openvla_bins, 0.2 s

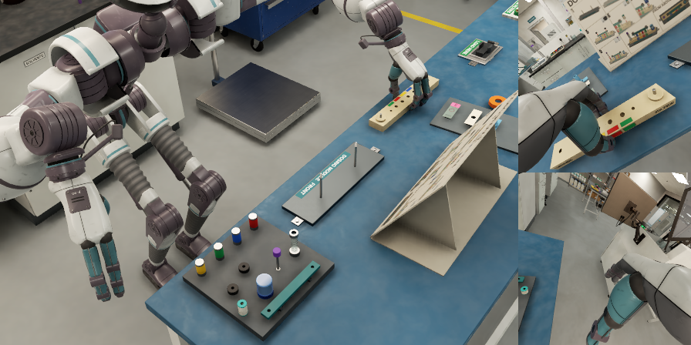R -271 155 1065, 7 72 69, 30 64 -71, 119, tips 21 -14 152, 30 130 154, 6 130 155. L 445 -223 1798, 6 73 68, -72 -44 54, 44, tips 22 -25 153, 34 -89 155, 9 -89 154. Base. Camera 1116, -7 -73 -68

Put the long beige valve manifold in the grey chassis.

128 128 128 128 128 128 255 128 128 128 128 128 128 128 128 128 128 126 126 128 128 128 62 128 128 128 128 128 128 128 128 128 128 128 128
